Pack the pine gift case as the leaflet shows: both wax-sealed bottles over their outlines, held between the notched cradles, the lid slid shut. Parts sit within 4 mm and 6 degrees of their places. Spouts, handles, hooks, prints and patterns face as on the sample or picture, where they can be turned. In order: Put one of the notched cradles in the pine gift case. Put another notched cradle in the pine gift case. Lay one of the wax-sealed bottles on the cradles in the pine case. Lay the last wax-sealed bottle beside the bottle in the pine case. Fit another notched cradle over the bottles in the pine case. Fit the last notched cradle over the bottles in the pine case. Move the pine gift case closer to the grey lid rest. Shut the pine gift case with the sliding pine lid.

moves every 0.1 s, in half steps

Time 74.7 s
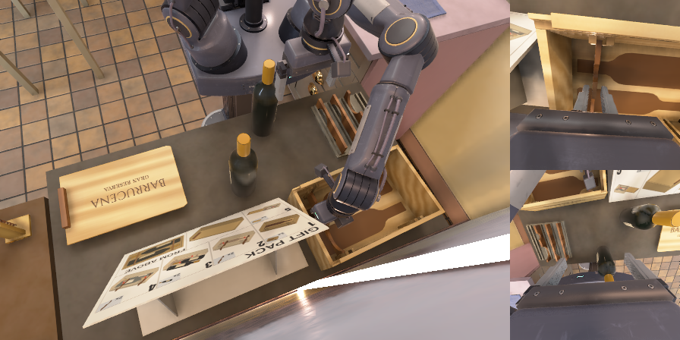C566 R533630358500600500406500466110e467547393 L556694304500600500592500540022e583608372

L501402502
L503394510
L516414541500502500500
L532440576502504499500e563432551
L547460597502506499500
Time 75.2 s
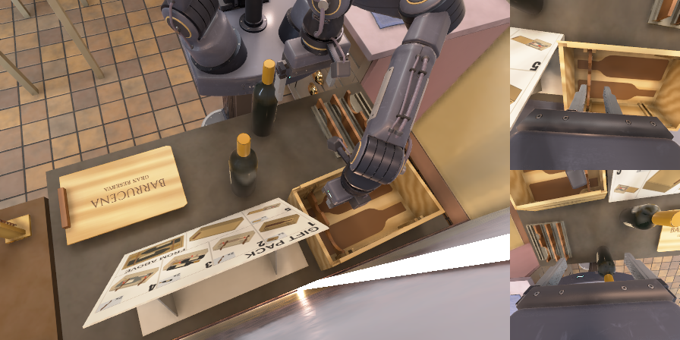C566 R533630358500600500406500466110e467547393 L558673309500600500592500539032e590592381

L548472603
L549484605500504500500
L551492604
L553502605502502499500
L550510602502502501500
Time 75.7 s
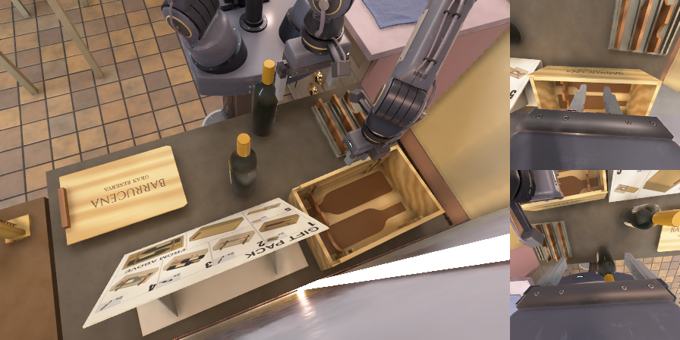C566 R533630358500600500406500466110e467547393 L572668338501600500593499536032e605577401

L550520602
L550526600500502500500
L548530603
L545532599
L543534600
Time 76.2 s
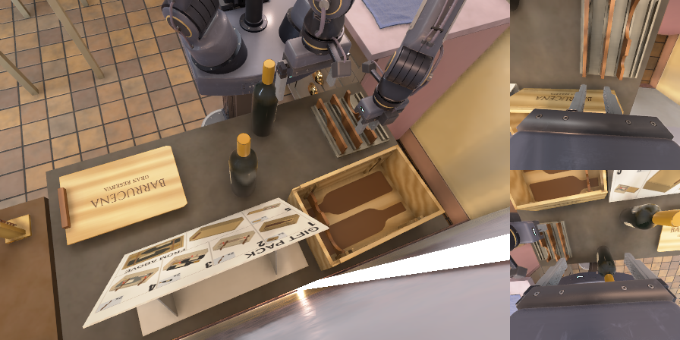C566 R533630358500600500406500466110e467547393 L585675364501600500594500535032e613569420

L540534597
L536534588
L532532576
L521524552
L511516532500500500500
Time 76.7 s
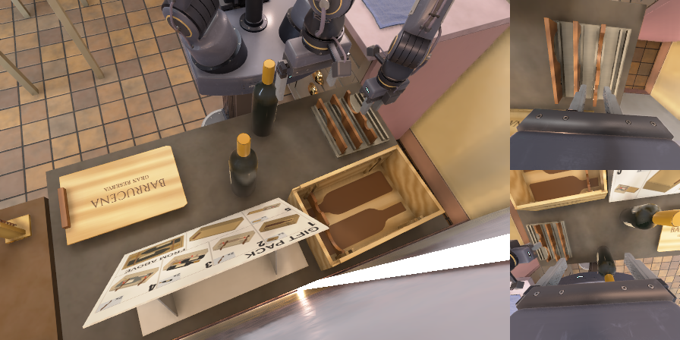C566 R534630358500600500406500466110e467547393 L594684385500600500594500535032e616566431

L502508514
hold
hold
hold
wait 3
L498500501
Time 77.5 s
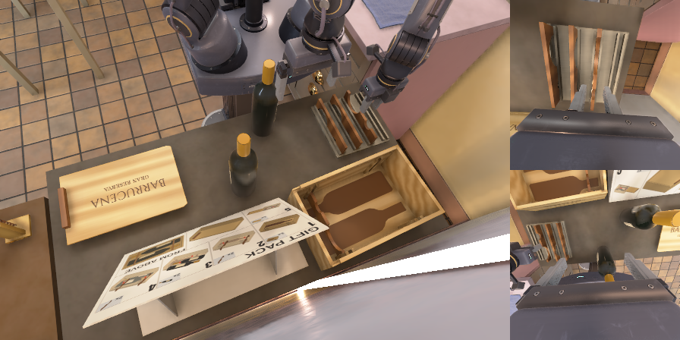C566 R533630358500600500406500466110e467547393 L595685386500600500594500534032e616566432

hold
hold
hold
L499508502
L499520502500502500500
L499536502
